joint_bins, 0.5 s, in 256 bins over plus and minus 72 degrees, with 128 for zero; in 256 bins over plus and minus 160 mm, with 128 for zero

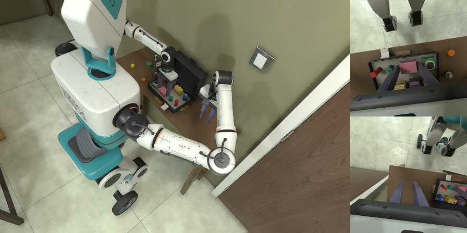R joints 111 71 -87 116 -74 108 -131, 368 -334 197, 0 0 -100, 4 100 0, 30. L joints 95 13 -96 93 95 -85 77, 429 -1 56, -1 0 -100, 5 100 0, 65. Torso joints 292. Base. Camera -204 -559 980, 48 33 -81, 71 -69 14

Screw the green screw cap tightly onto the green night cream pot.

128 128 128 128 128 128 128 59 134 132 130 130 134 125 126 129 127 128 128 128
